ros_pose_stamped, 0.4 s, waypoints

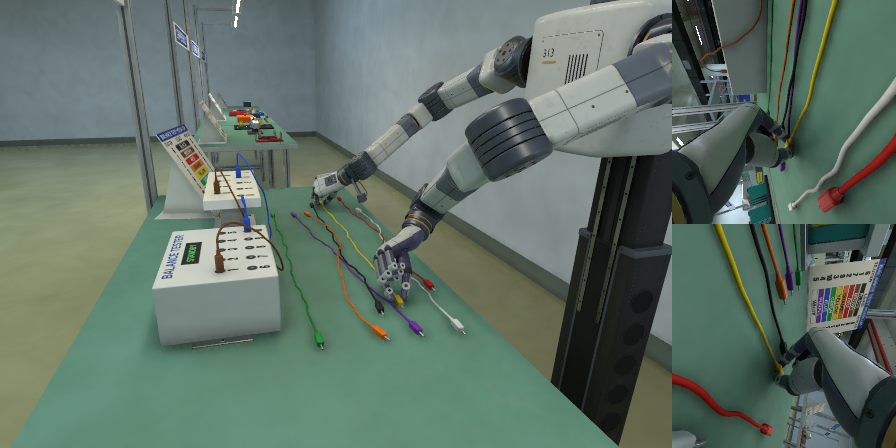R 492 -634 14, 3 -72 -70, 100 3 0, 2, tips 15 34 125, 16 58 127, 7 44 74, -10 40 66, -21 40 59. L 483 60 15, 6 72 -70, -100 8 -1, 0, tips 15 -37 125, 15 -61 127, 7 -44 74, -10 -41 66, -21 -39 60. Camera 781 760 421, -22 -92 -33, -97 24 0
right_pose: {position: {x: 0.4925, y: -0.6341, z: 0.0136}, orientation: {x: 0.641, y: 0.661, z: -0.270, w: 0.281}}
right_gripper: {position: 0.0022}
right_thumb: {thumb_x: 0.0151, thumb_y: 0.0337, thumb_z: 0.1249}
right_index: {index_x: 0.0158, index_y: 0.0578, index_z: 0.1267}
right_middle: {middle_x: 0.0066, middle_y: 0.0441, middle_z: 0.0738}
right_ring: {ring_x: -0.0097, ring_y: 0.0398, ring_z: 0.0659}
right_little: {little_x: -0.0211, little_y: 0.0396, little_z: 0.0592}
left_pose: {position: {x: 0.4825, y: 0.0595, z: 0.0147}, orientation: {x: -0.626, y: 0.675, z: 0.261, w: 0.290}}
left_gripper: {position: 0.0003}
left_thumb: {thumb_x: 0.0146, thumb_y: -0.0369, thumb_z: 0.1255}
left_index: {index_x: 0.0152, index_y: -0.0607, index_z: 0.1271}
left_middle: {middle_x: 0.0067, middle_y: -0.0436, middle_z: 0.0742}
left_ring: {ring_x: -0.0097, ring_y: -0.0407, ring_z: 0.0663}
left_little: {little_x: -0.0210, little_y: -0.0388, little_z: 0.0598}

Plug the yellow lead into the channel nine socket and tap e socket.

right_pose: {position: {x: 0.4929, y: -0.6342, z: 0.0303}, orientation: {x: 0.641, y: 0.662, z: -0.270, w: 0.280}}
right_gripper: {position: 0.0000}
right_thumb: {thumb_x: 0.0160, thumb_y: 0.0433, thumb_z: 0.1217}
right_index: {index_x: 0.0171, index_y: 0.0473, index_z: 0.1230}
right_middle: {middle_x: 0.0066, middle_y: 0.0441, middle_z: 0.0708}
right_ring: {ring_x: -0.0097, ring_y: 0.0398, ring_z: 0.0629}
right_little: {little_x: -0.0211, little_y: 0.0396, little_z: 0.0562}
left_pose: {position: {x: 0.4821, y: 0.0601, z: 0.0309}, orientation: {x: -0.625, y: 0.676, z: 0.263, w: 0.288}}
left_gripper: {position: 0.0000}
left_thumb: {thumb_x: 0.0167, thumb_y: -0.0572, thumb_z: 0.1180}
left_index: {index_x: 0.0194, index_y: -0.0375, index_z: 0.1189}
left_middle: {middle_x: 0.0067, middle_y: -0.0436, middle_z: 0.0712}
left_ring: {ring_x: -0.0097, ring_y: -0.0407, ring_z: 0.0633}
left_little: {little_x: -0.0200, little_y: -0.0389, little_z: 0.0564}
